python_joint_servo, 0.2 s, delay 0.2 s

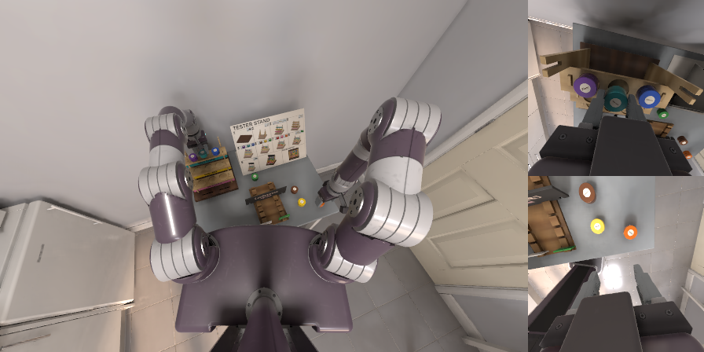R joints 19 17 44 115 3 3 -41, 304 -270 191, 0 0 -100, 34 -94 0, 62. L joints 15 63 13 55 0 50 6, 576 322 187, -1 -1 -100, 35 -94 0, 40. Torso joints 861. Base. Head 0 60. Camera 11 1 921, 50 0 -87, 0 -100 0
right.servo_j([0.327, 0.297, 0.770, 2.013, 0.050, 0.055, -0.724])
right.gripper.move(0.062)
left.servo_j([0.255, 1.098, 0.228, 0.952, 0.006, 0.869, 0.102])
left.gripper.move(0.040)
torso.move(0.861)
base.move(0.000, 0.000, 0.000)
head.move(0.001, 1.047)

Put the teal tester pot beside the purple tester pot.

right.servo_j([0.327, 0.297, 0.769, 2.014, 0.047, 0.055, -0.720])
left.servo_j([0.259, 1.128, 0.215, 0.921, 0.006, 0.876, 0.090])
left.gripper.move(0.034)
